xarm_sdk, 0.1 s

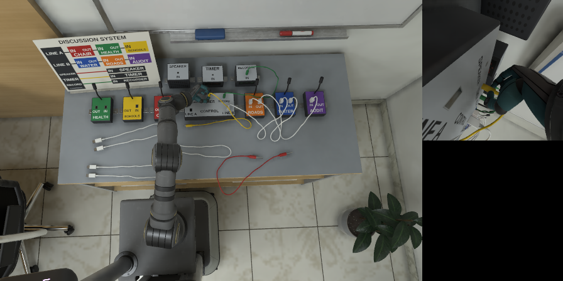R 598 -188 69, -16 -87 -47, 98 -18 1, 1, tips 14 30 89, 15 48 91, 6 38 53. Base. Camera 117 -148 1280, 23 -3 -97, -4 -100 2
arm.set_servo_cartesian([598.3, -188.5, 68.6, 178.8, 61.7, 78.4])
arm.set_gripper_position(7)
arm.move_thumb(14.0, 29.5, 89.4)
arm.move_index(15.5, 47.6, 91.5)
arm.move_middle(5.6, 38.0, 52.7)
base.move(0.0, 0.0, 0.0)

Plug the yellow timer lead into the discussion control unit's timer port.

arm.set_servo_cartesian([598.4, -188.3, 68.3, 178.7, 61.7, 78.3])
arm.set_gripper_position(0)
arm.move_thumb(14.1, 30.0, 88.9)
arm.move_index(15.2, 46.7, 91.0)
arm.move_middle(5.6, 38.0, 52.9)
base.move(0.0, 0.3, 0.0)
